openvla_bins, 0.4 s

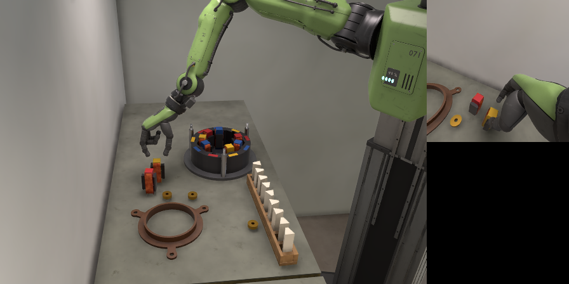R -168 30 1174, 0 96 28, -100 3 -8, 22, tips 15 21 124, 15 73 125, 6 43 74, -10 40 66. Base. Camera 725, 2 -86 -50

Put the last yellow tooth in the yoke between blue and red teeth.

128 140 135 128 128 128 60 128 128 128 128 128 128 128 128 128 128 128 128 128 128 128
